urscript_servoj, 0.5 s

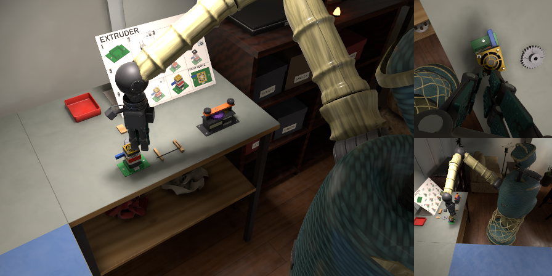R joints 141 41 28 113 -61 -59 -148, 678 -287 111, 0 1 -100, 20 -98 0, 14. Torso joints 558. Base. Camera 293 447 895, 17 -71 -68, -97 -26 2
servoj([2.4556, 0.7233, 0.4955, 1.9741, -1.0706, -1.0215, -2.5905])
rq_move(223)
set_torso([0.558])
set_base([0.000, 0.000, 0.0000])

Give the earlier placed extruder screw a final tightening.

servoj([2.4353, 0.7383, 0.5041, 1.9798, -1.0963, -1.0197, -2.6913])
set_base([0.000, 0.000, -0.0001])
